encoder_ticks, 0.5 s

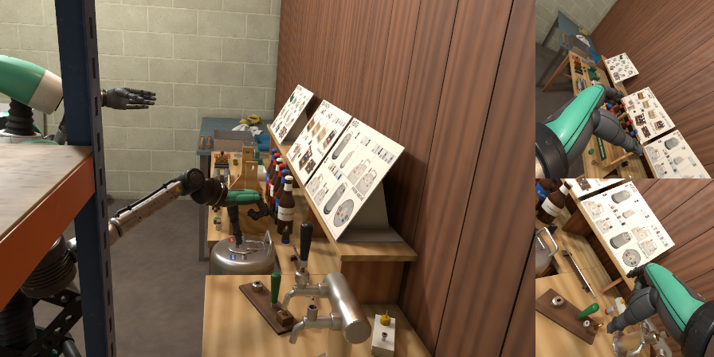R joints 126 113 -105 125 55 -51 21, 464 -501 1044, 37 -26 -89, 92 -4 39, 70, tips 15 -11 123, 15 104 124, 6 44 74, -10 40 66, -21 39 60. L joints 61 50 -17 144 31 -86 135, 474 147 1277, 72 -69 -8, -69 -72 2, 96, tips 15 12 123, 21 -106 124, 4 -106 125, -13 -107 122, -28 -104 102. Torso joints 227. Base. Camera -160 -1253 1494, 62 72 -31, 77 -64 6
3484,3333,853,3466,2676,1467,2286,70,15,-11,123,15,104,124,6,44,74,-10,40,66,-21,39,60,2742,2612,1850,3686,2404,1067,3579,96,15,12,123,21,-106,124,4,-106,125,-13,-107,122,-28,-104,102,227,0,0,2048

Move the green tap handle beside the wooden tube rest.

3422,3151,809,3198,2913,1446,2193,37,15,12,125,15,80,125,6,44,74,-10,40,66,-21,39,60,2741,2613,1852,3687,2405,1067,3579,96,15,12,123,21,-106,124,4,-106,125,-13,-107,122,-28,-104,102,227,0,0,2048
